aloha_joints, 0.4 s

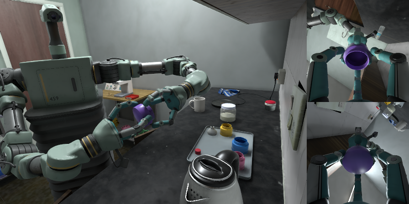R joints 46 -10 -44 71 -78 66 -10, 438 284 269, -29 93 24, -96 -27 -11, 65, tips 0 -41 146, 35 20 147, -35 20 147. L joints 82 87 -90 104 -31 64 38, 433 309 273, 28 -93 -24, 49 35 -80, 73, tips 0 43 146, 39 -23 146, -38 -23 146. Torso joints 392. Base. Camera 916 201 469, -92 24 -31, 28 96 -8
[1.438, 1.517, -1.571, 1.821, -0.549, 1.119, 0.670, 0.51, 0.000, 0.043, 0.146, 0.039, -0.023, 0.146, -0.038, -0.023, 0.146, 0.809, -0.176, -0.773, 1.231, -1.356, 1.145, -0.168, 0.46, 0.000, -0.041, 0.146, 0.035, 0.020, 0.147, -0.035, 0.020, 0.147, 0.392, 0.000, 0.000, 0.000]

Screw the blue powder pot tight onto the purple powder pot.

[1.496, 1.551, -1.483, 1.524, -1.082, 1.611, 0.813, 0.54, 0.000, 0.046, 0.146, 0.041, -0.024, 0.146, -0.040, -0.024, 0.146, 0.808, -0.182, -0.759, 1.220, -1.372, 1.169, -0.547, 0.34, 0.000, -0.004, 0.131, -0.007, -0.005, 0.122, 0.007, -0.005, 0.122, 0.392, 0.000, 0.000, 0.000]
